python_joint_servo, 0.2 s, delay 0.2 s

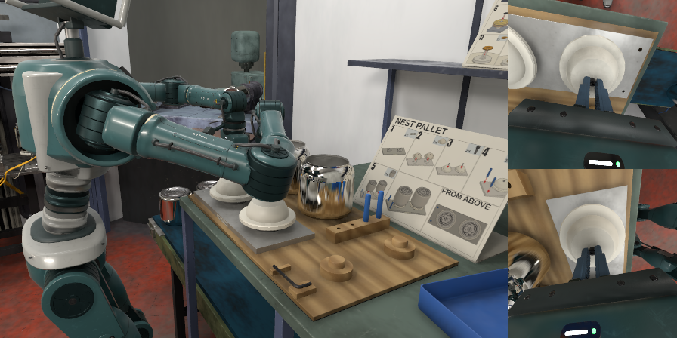R joints 69 42 -70 109 -102 101 149, 429 -166 116, -1 0 -100, -100 -9 1, 11. L joints 84 21 -88 99 -95 91 -107, 428 34 116, -1 0 -100, 8 100 0, 11. Torso joints 457. Base. Camera -56 -995 497, 45 84 -31, 88 -47 0
right.servo_j([1.211, 0.728, -1.217, 1.903, -1.784, 1.762, 2.592])
right.gripper.move(0.011)
left.servo_j([1.465, 0.368, -1.533, 1.723, -1.664, 1.589, -1.868])
left.gripper.move(0.011)
torso.move(0.457)
base.move(0.000, 0.000, 0.000)

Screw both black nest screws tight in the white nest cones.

right.servo_j([1.203, 0.723, -1.205, 1.899, -1.787, 1.773, 2.767])
right.gripper.move(0.026)
left.servo_j([1.468, 0.367, -1.539, 1.723, -1.663, 1.585, -2.042])
left.gripper.move(0.021)
